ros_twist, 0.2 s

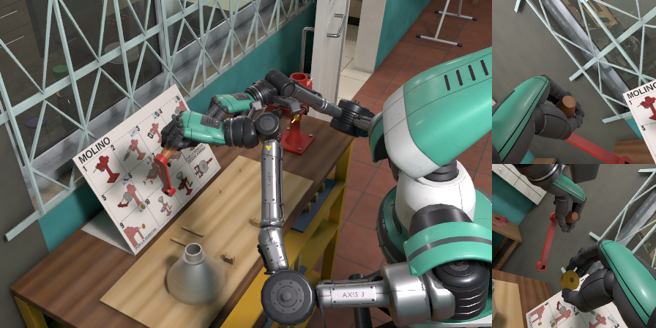R 520 -172 314, 53 41 -74, 59 46 67, 24, tips 15 27 124, 24 66 125, 6 65 125, -10 43 56, -22 42 51. L 597 -54 375, 72 1 -70, -70 3 -72, 0, tips 16 -42 123, 23 -49 125, 6 -43 120, -10 -43 56, -22 -42 51. Base. Camera 378 823 1024, 5 -79 -62, -100 -6 0

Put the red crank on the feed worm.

right_twist: {linear: {x: 0.000, y: 0.000, z: 0.000}, angular: {x: 0.00, y: 0.00, z: 0.00}}
right_gripper: {position: 0.009}
right_thumb: {thumb_x: 0.000, thumb_y: 0.000, thumb_z: 0.000}
right_index: {index_x: 0.000, index_y: 0.000, index_z: 0.000}
right_middle: {middle_x: 0.000, middle_y: 0.000, middle_z: 0.000}
right_ring: {ring_x: 0.000, ring_y: 0.000, ring_z: 0.000}
right_little: {little_x: 0.000, little_y: 0.000, little_z: 0.000}
left_twist: {linear: {x: 0.063, y: -0.012, z: -0.181}, angular: {x: -0.04, y: 0.26, z: -0.17}}
left_gripper: {position: 0.000}
left_thumb: {thumb_x: 0.000, thumb_y: 0.000, thumb_z: 0.000}
left_index: {index_x: 0.000, index_y: 0.000, index_z: 0.000}
left_middle: {middle_x: 0.000, middle_y: 0.000, middle_z: 0.000}
left_ring: {ring_x: 0.000, ring_y: 0.000, ring_z: 0.000}
left_little: {little_x: 0.000, little_y: 0.000, little_z: 0.000}
cmd_vel: {linear: {x: 0.000, y: 0.000}, angular: {z: 0.00}}
